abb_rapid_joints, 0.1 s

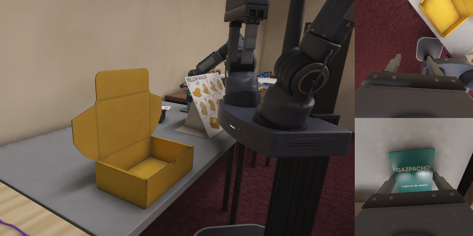R joints -69 -57 -126 83 -65 51 -4, 146 -670 12, 0 0 -100, -58 -81 0, 99. L joints -1 -13 -4 112 -21 81 0, 292 313 382, 0 0 -100, -1 -100 0, 70. Torso joints 575. Base. Camera 511 822 396, -17 -95 -28, -99 16 5
T_ROB_R: MoveAbsJ [-69.1,-56.5,-125.9,82.5,-64.5,51.5,-4.5], vmax, fine, tool0;
T_ROB_R: g_MoveTo 99.4;
T_ROB_L: MoveAbsJ [-0.7,-13.2,-3.8,111.8,-21.2,80.7,-0.1], vmax, fine, tool0;
T_ROB_L: g_MoveTo 69.7;
Set_torso [574.9];
Set_base [0.0,0.0,0.0];

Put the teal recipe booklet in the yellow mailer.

T_ROB_R: MoveAbsJ [-68.9,-56.2,-125.6,82.7,-64.2,51.7,-4.6], vmax, fine, tool0;
T_ROB_R: g_MoveTo 92.5;
Set_base [0.1,-0.3,0.0];
